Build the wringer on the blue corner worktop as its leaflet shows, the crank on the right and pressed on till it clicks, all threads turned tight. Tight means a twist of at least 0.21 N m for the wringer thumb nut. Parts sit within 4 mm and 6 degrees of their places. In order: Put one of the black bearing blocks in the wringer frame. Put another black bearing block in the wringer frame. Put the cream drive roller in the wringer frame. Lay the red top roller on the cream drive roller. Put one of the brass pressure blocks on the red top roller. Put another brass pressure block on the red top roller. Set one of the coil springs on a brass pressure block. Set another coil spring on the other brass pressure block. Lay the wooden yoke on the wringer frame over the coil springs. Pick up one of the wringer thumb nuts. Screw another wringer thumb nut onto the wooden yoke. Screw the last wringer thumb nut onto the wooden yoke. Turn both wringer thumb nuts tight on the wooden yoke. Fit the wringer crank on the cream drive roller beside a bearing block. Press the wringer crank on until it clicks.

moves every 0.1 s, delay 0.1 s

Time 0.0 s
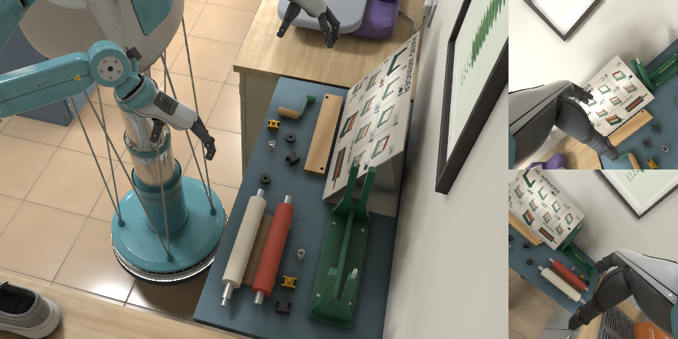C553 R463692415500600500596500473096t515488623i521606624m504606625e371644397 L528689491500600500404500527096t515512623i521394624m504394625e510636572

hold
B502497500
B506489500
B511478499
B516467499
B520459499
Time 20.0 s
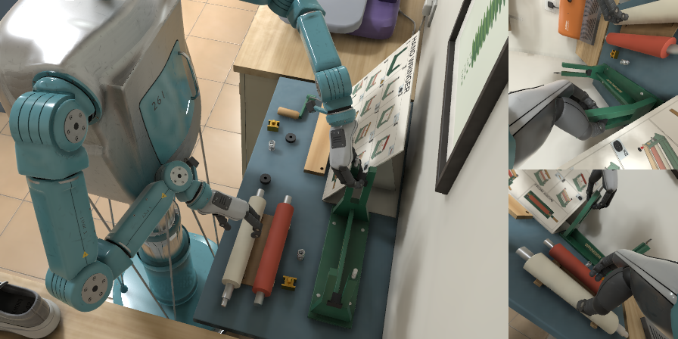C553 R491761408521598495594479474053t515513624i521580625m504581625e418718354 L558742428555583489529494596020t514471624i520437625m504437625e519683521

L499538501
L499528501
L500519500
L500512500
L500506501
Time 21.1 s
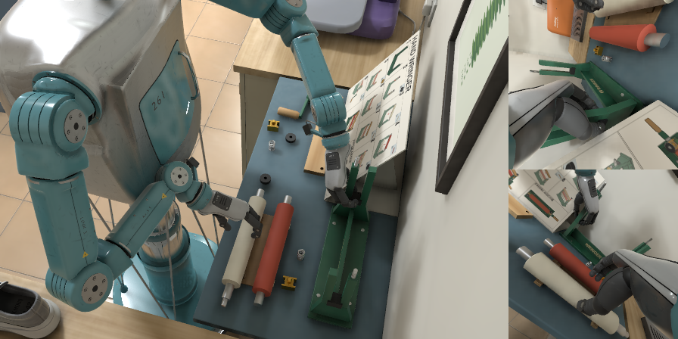C553 R492764408520598495594479474053t515513624i521580625m504581625e418718355 L557756428555583489528493596020t514472624i520436625m504437625e516689518

R504521499 L499499501t500502500i500499500m500499500
R504517499499500500500 L492495503500501500500t500502500i500498500m500498500
R503512499 L484489504t500503500i500498500m500498500
R501506500 L478485506t500503500i500497500m500497500
L476483506m500496500
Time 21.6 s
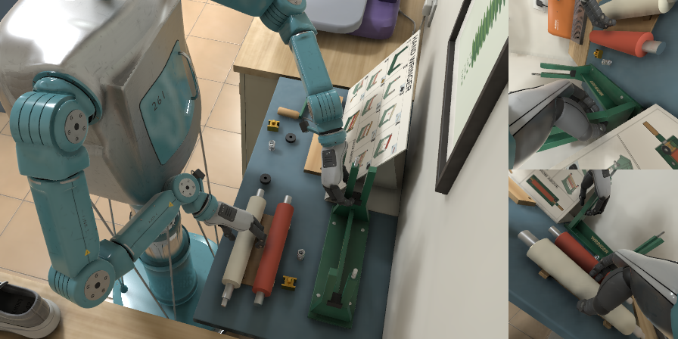C553 R493773407520598494594479474053t515513624i521580625m504581625e419719357 L553753429555583489529493595027t514475624i520433625m504434626e515690523

L478486505
R500500500 L484489504t501500500i501499500
L491494503t501500500
hold
Li500499500
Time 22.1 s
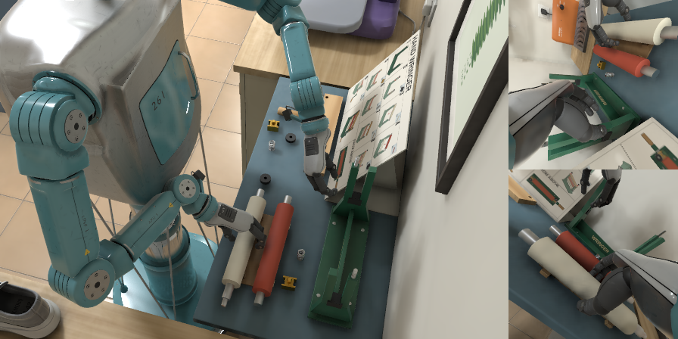C553 R493773407520598494594479474053t515513624i521580625m504581625e419719357 L544747432555583489529493595031t515476624i521431625m504430626e514690528

hold
Rt500504500i500497500m501497500 Lt500502500i500498500m500498499
Rt500506500i500495500m501495500
Rt500506500m500495500 Lm500498500
Rt500505500i500495500m500495500
Rt500499500i500495500m500495500
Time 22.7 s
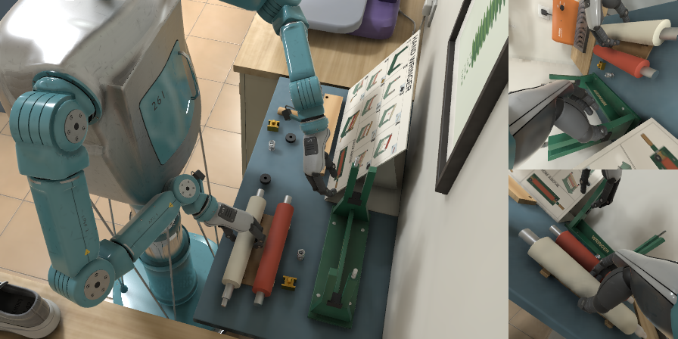C553 R493773407520598494594479474042t515518625i521575625m504576625e419719357 L544748432555583489529493595035t515478624i521429625m504428625e514690528

Ri500501500m500495500
Rt501509498i500496499m500498499
Rt502528493i499484496m500493497
Rt504542485i499474492m500487495
Rt505543483i499472491m500484495
R500499500t505543482i499471490m501483494 L499501502500499501500
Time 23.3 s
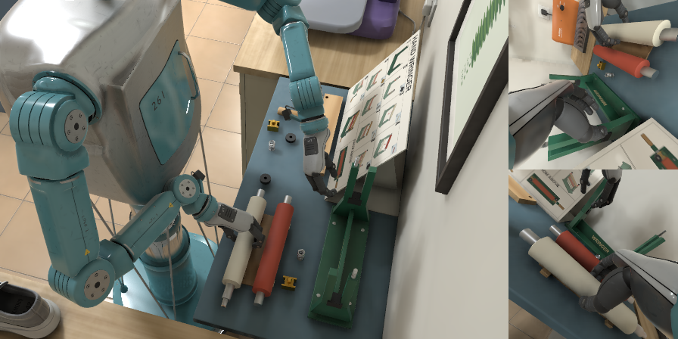C553 R493773407520598494594479474037t515521624i521573625m504574625e418719357 L544748432555583489529493595035t515478624i521429625m504428625e514690528

R500494500t505543482i499470490 L494503515501498505500
R501487500e504497495 L488506531502496509500
R503474500501500500500 L482509545503495514500
R506462499502500499500 L479511552503494518500
R517452497502500498500 L478511555502494519500
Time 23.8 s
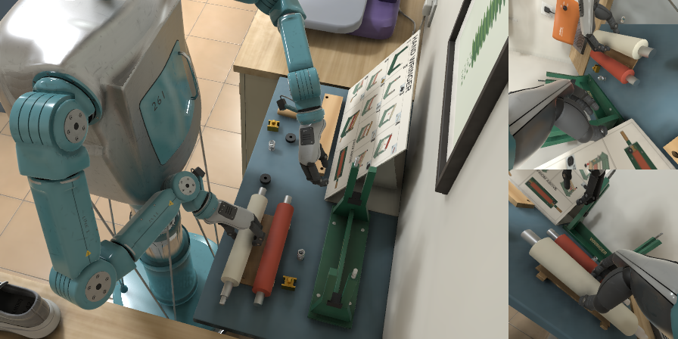C553 R494766407519598495594480474037t515521624i519572625m504572625e420718355 L538751446542591495524495597035t515478624i521429625m504428625e510686541

R528448494503499497500e523492491 L477511556502495519500
R536448493504499497500e530490491 L477512557501496518500
R538449491503499498500e533489494 L477512557500497516500
R537448492e536488498 L476512557499499514500
R537448492e540486500 L476512556499500511500
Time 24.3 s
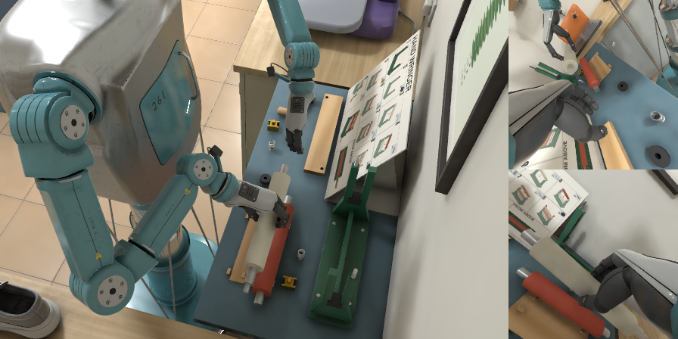C553 R511740404523597501594478474037t515520624i519572625m504572625e435712351 L525757477511599499518499598035t515478624i521429625m504428625e499677561

R538449492500500501500e543484503 L477512554499500508500
R539450490499501502500e545480505 L479511549499501506500
R542453489497501503500e546476508 L483509538
R545460489497501503500t504545481m500485495e544474510 L488507527500501502500
R548476490497501502500e535478511 L494504514
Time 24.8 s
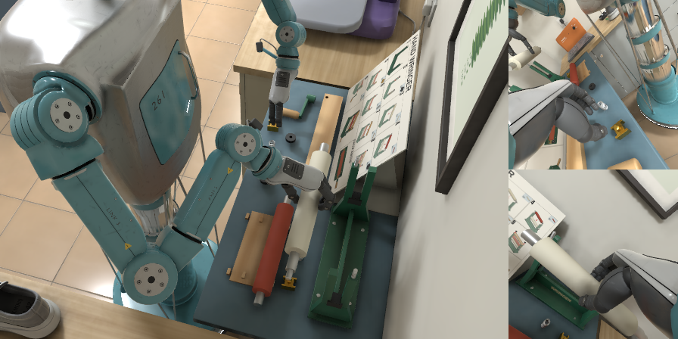C553 R532714398520598498594481474037t515520624i519572625m504572625e459701354 L513763502500600496518503598035t515478624i521429625m504428625e487671572

R547492491498501501500e526483511 L498501504
R537505493499500501500
R524511496
R511508499
hold
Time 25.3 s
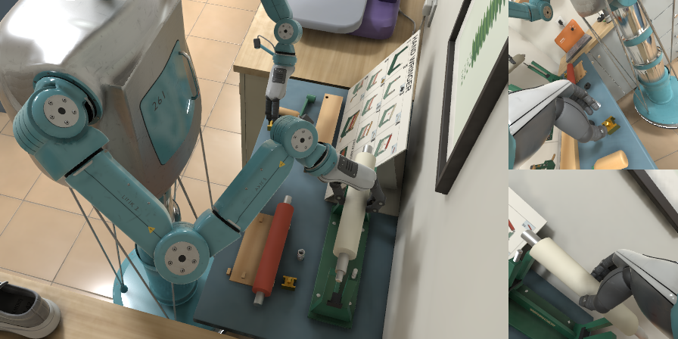C553 R551714395516599496595483474037t514521624i519572625m503572625e467697359 L513763504499600497519503598035t515478624i521429625m504428625e487671572

R499500500
hold
hold
hold
R499507501500499500500
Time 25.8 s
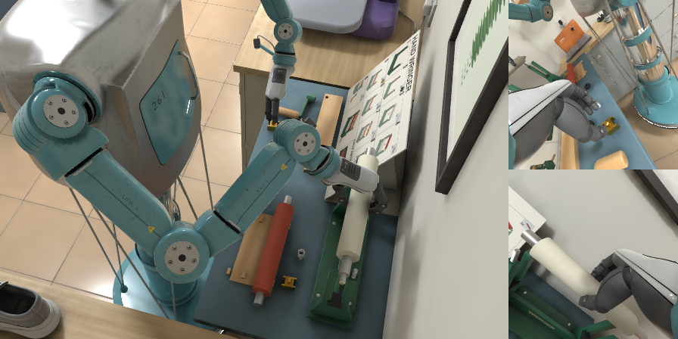C553 R551714395517598496595483474037t514521624i519572625m503572625e467697359 L513763504499600497519503598035t515478624i521429625m504428625e487671572

R499515501500498500500
R499518501t503544481
R499517500
R499519500
R500521500
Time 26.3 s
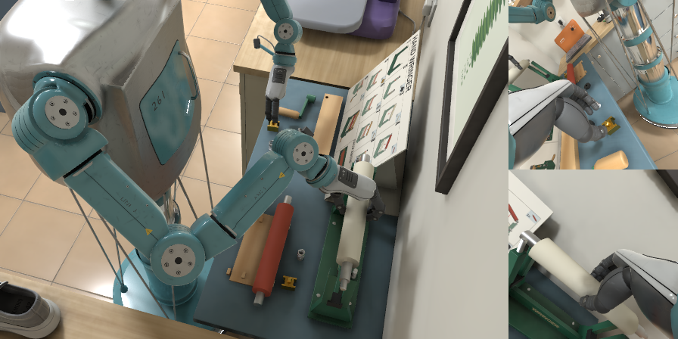C553 R551723395517598496595483475037t513521624i519572625m503573625e463701359 L513763504499600497519503598035t515478624i521429625m504428625e487671572

R500530500
R500540500
R500542500e491510504
R500538501
R500528500
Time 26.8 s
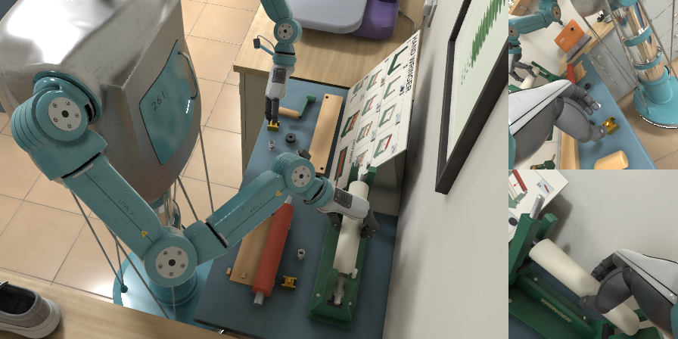C553 R551742395517599496595483475037t513520624i519572625m503572625e459706362 L512763504500600497519503598035t515478624i521429625m504428625e487671572

R500519501
R500511501
R500508500
R499504500
hold
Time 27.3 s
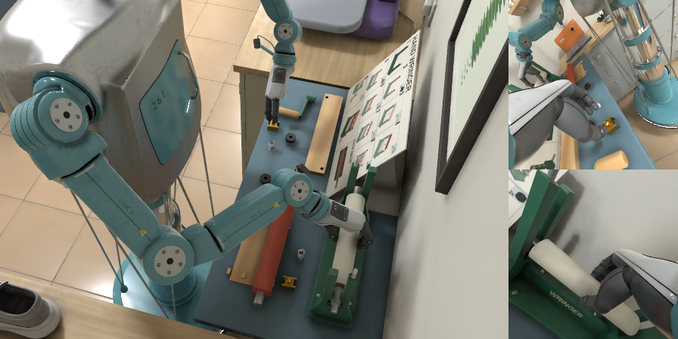C553 R551752395517598496595483475037t513521624i519572625m503572625e457709363 L512763504500600497519503598035t515478624i521429625m504428625e487671572

R500498500
R500498500
R500500500t503535488i501478493m501489497
Rt501512498i501492499m500496499
R500499500t500499500i500501500m500501500
Ri499501500m500501500
Rt500499500i499502500m500502500
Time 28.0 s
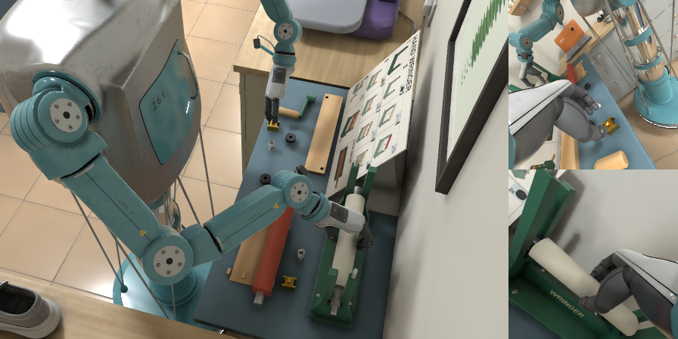C553 R551752395517598496595482475041t513518625i519574625m503574625e457709363 L512763504500600497519503598035t515478624i521429625m504428625e487671572

Rt500499500i500502500m500502500
R499497500t500495499i500506500m500505500
R494484501t501490499i501510500m501510500
R488471503500500501500t501493500i502507500m501507500
R482470504500501503500t501497500i502502500m501503500
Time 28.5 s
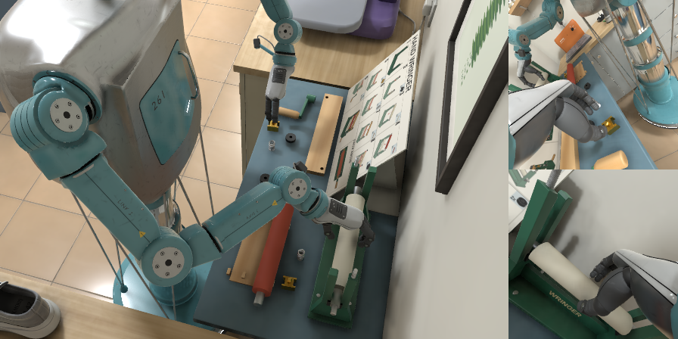C553 R549745396517598496595483475058t514510624i519583625m504583625e457708361 L512763504499600497519503598035t515478624i521429625m504428625e487671572

R476479504501502505500t501501500e497497490
R465496505502502506500
R455512506503501507500
R451525507502501507500
R453533508501500507500
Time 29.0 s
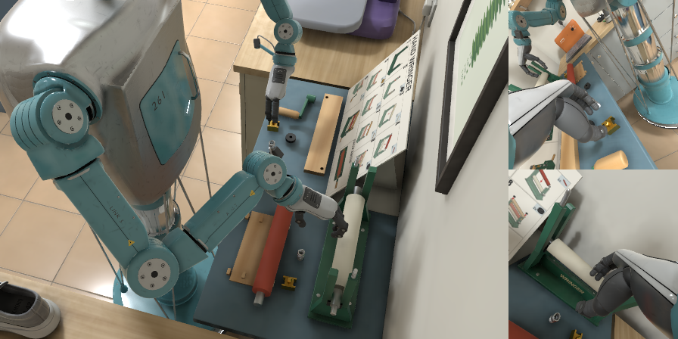C553 R529745399507600499596493472057t515510624i521582625m504583625e448711357 L512763504499600497519503598035t515478624i521429625m504428625e487671572

R459535508501500506500
R466532507501500504500e477508497
R474526506500499503500
R482518504
R491510503
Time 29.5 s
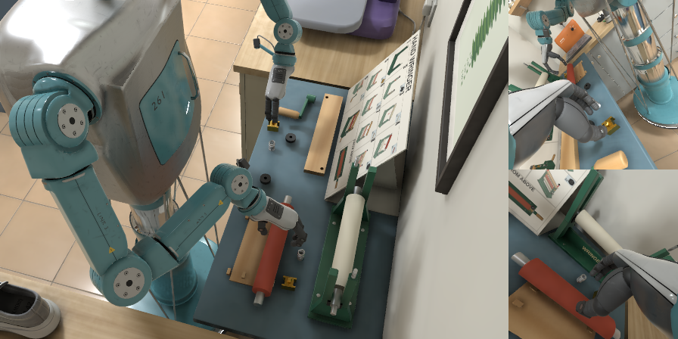C553 R512760402501600500596499473057t515510624i521582625m504583625e436715356 L512763504500600497519503598035t515478624i521429625m504428625e487671572

hold
hold
hold
R500510499
R500520499
R499523499
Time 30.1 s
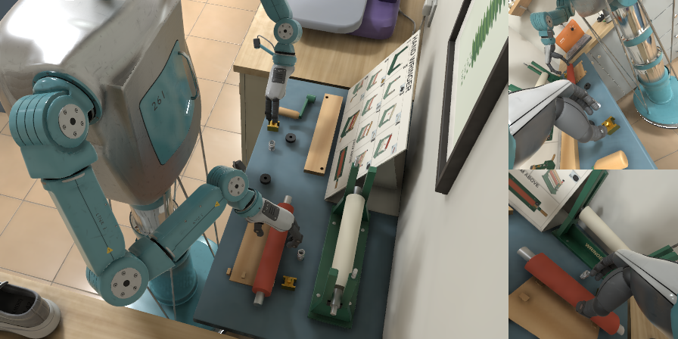C553 R511764402500600500596500473057t515510624i521582625m504583625e435716357 L512763504500600497519503598035t515478624i521429625m504428625e487671572

R500521500
R500518500
R500513500
R500506500
R500502500
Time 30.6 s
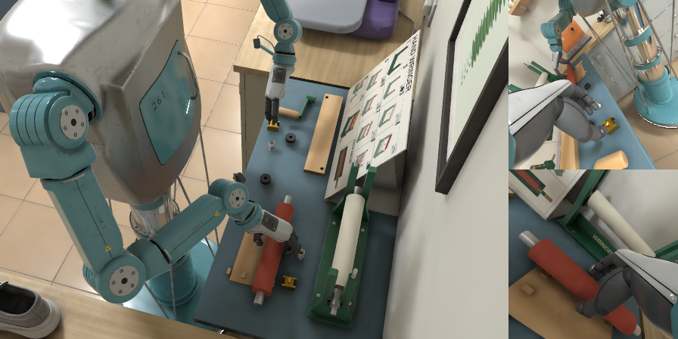C553 R511773402500600500596500473057t515510624i521582625m504583625e433718359 L512763504500600497519503598035t515478624i521429625m504428625e487671572

hold
hold
Rt500504500i501497500m500497500
R500499500500500501500t500506500i501495500m500495500
Ri500495500m500495500
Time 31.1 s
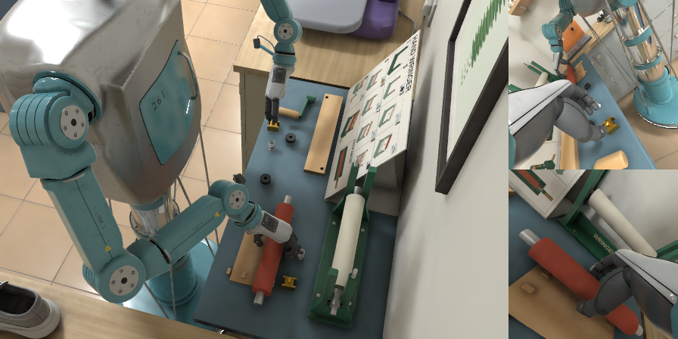C553 R511773402500600500596500473052t515513624i521580625m504580625e433718359 L512763504500600497519503598035t515478624i521429625m504428625e487671572

Rt500505500i500495500m500495500
Ri500495500m500495500
Rt500504500i500495500m500495500
Rt500499500i500495500m500495500
Rt500500501i500499500m500499500
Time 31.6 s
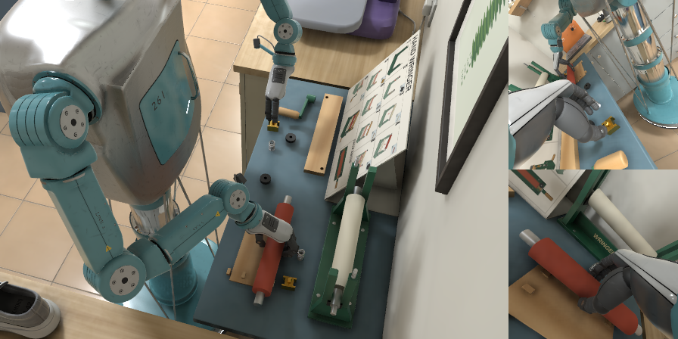C553 R511773402499600500596501473041t515517624i521573626m504574626e434718359 L512763504500600497519503598035t515478624i521429625m504428625e487671572

Rt501517497i499490498m500495498
Rt503536490i499480494m500490496
Rt505545482i499472490m500485495
R500495500
R500487500t505544482i499469489m500483495
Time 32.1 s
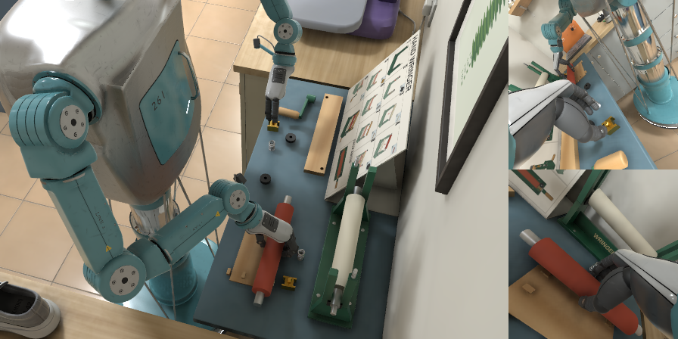C553 R511773402499600500596501473037t515520624i521572625m504573625e434718359 L512763504499600497519503598035t515478624i521429625m504428625e487671572

R502471500501501498500m501483494e503494492
R503457500502502496500e505492490
R508444500502503495500
R513439499502503495500
R520438498502502496500
